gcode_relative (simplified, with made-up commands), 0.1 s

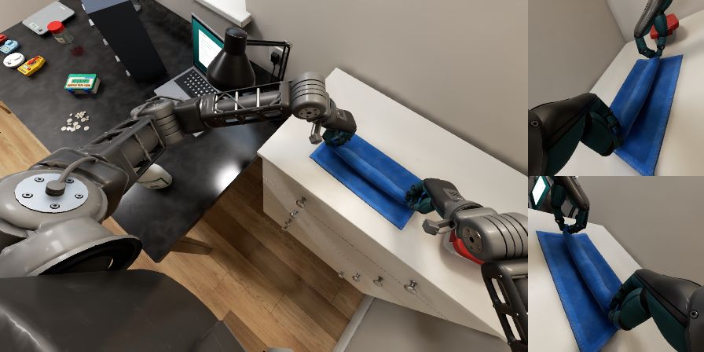R 578 -120 246, 1 0 -100, 83 56 1, 0, tips 17 41 123, 21 58 126, 5 55 124, -13 52 122. L 564 138 245, 1 0 -100, -83 55 -1, 2, tips 17 -41 122, 21 -58 125, 4 -57 124, -13 -55 122. Base. Head 47 69. Camera 198 41 807, 25 26 -93, 73 -69 0

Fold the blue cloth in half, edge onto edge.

T1 G91 G1 X-1.7 Y-0.1 Z-1.9 A0.0 B0.2 C0.4 S0.0
T2 G91 G1 X-1.5 Y0.2 Z-1.7 A-0.1 B-0.1 C-0.3 S0.0
